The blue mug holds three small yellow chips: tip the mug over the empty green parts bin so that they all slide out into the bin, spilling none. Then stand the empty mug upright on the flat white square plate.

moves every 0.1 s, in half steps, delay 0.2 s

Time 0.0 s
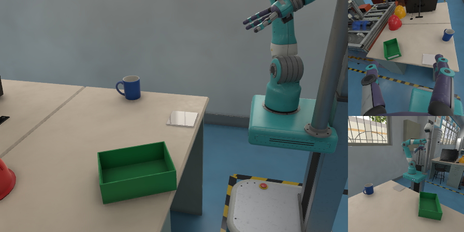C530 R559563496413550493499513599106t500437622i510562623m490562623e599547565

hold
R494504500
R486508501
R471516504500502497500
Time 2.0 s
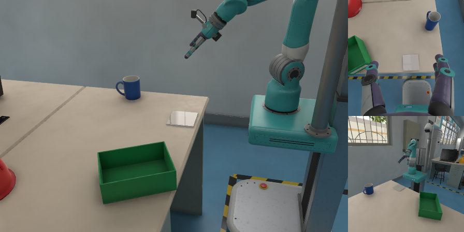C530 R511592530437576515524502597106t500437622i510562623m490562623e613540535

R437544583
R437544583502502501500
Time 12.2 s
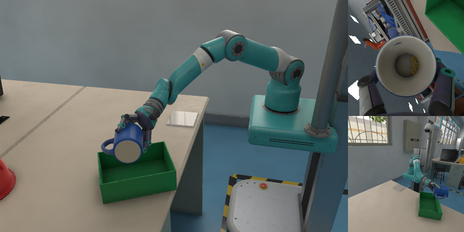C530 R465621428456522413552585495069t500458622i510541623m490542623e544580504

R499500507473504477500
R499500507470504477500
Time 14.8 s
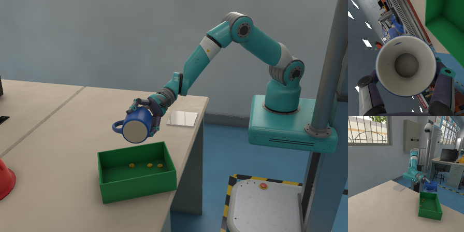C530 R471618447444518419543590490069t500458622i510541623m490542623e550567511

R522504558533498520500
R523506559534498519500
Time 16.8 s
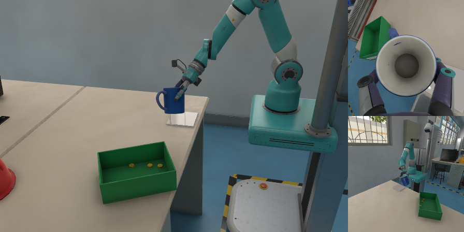C530 R497632516439566456477538589069t500458622i510541623m490542623e575546535

R518524547533482502500
R516526543533480502500
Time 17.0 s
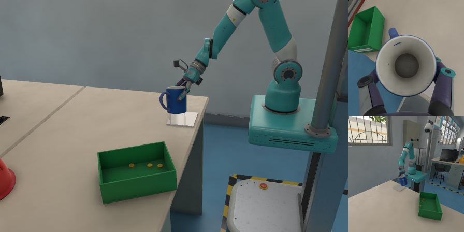C530 R499635521440570460470526592069t500458622i510541623m490542623e575545537

R514528539531478500500
R514536536524482499500
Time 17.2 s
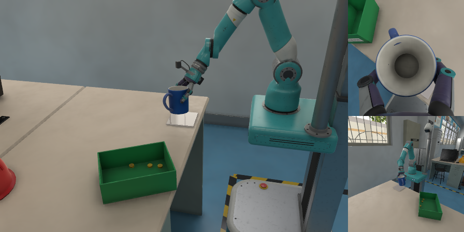C530 R501638526442574465463515592069t500458622i510541623m490542623e575545538

R513544534518488500500
R509544523511494499500
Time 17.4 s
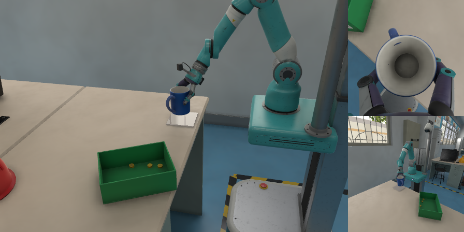C530 R502641530445577469455504589069t500458622i510541623m490542623e574546539

R507536511
R503524503
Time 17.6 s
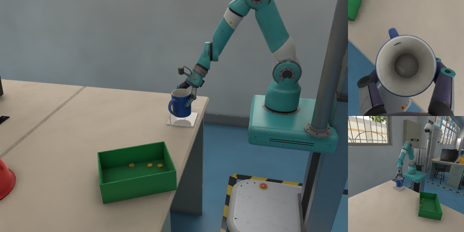C530 R503646534446579471452499588069t500458622i510541623m490542623e572547540

R500512500
R501504498
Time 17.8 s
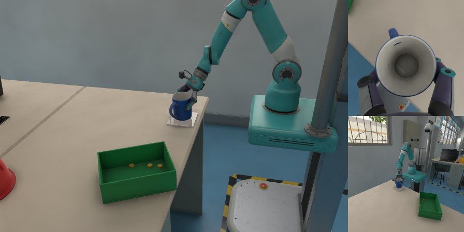C530 R504650535447580472452499588069t500458622i510541623m490542623e569549542

hold
R500500500
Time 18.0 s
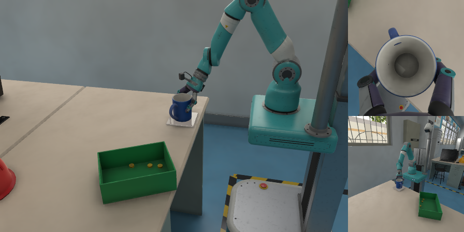C530 R504651535446580472452499588069t500458622i510541623m490542623e568550542

hold
R500502500t500525497i500479498m500478498
Rt500509500i500493500m500493500
Rt500499500i500501500m500501500
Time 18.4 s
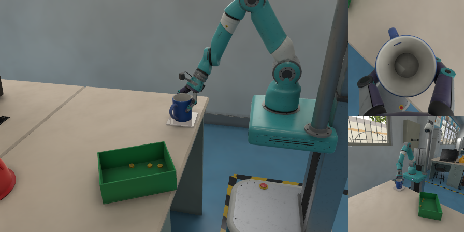C530 R504651535446579472452499588069t500458622i510541623m490542623e568550542

Rt500498500i500502500m500502500
Rt500497500i500503500m500503500
Rt500496500i500504500m500504500
Rt500488500i500511500m500511500
Rt500482500i500515501m500516500
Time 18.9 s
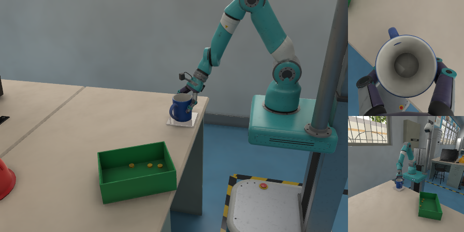C530 R504651535446580472452499588075t500455622i510544623m490545623e567550542

Rt500486500
Ri500508500m500508500
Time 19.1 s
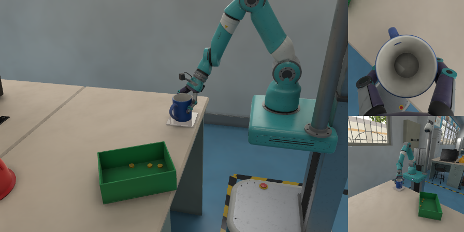C530 R504651535446580472452499588083t500451622i510548623m490549623e567550542

Rt500498500i500504499
Rt500499500
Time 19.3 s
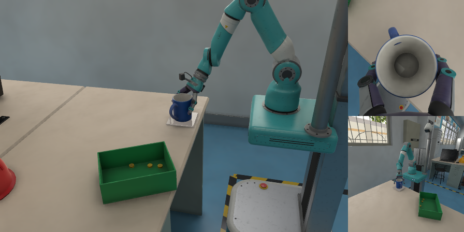C530 R504651535446580472452499588106t500439622i510559624m490560623e567550542

R500498500
R506492502
R512482508
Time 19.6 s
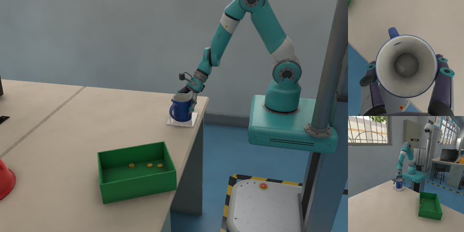C530 R504651535446580472452499588106t500437622i510562623m490563623e567550542

R525462514
R534444519
